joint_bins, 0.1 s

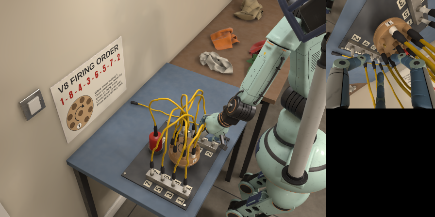R joints -56 6 143 -71 34 105, 274 223 993, 49 -7 -87, 85 25 47, 55, tips 0 -36 146, 30 18 146, -31 18 146. Torso joints 292. Base. Camera 1 1007 1904, 37 -63 -69, -86 -52 1

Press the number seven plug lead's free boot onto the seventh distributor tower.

121 121 131 137 132 126 101 128 128 128 128 128 129 128 128 128 128 128 128 128
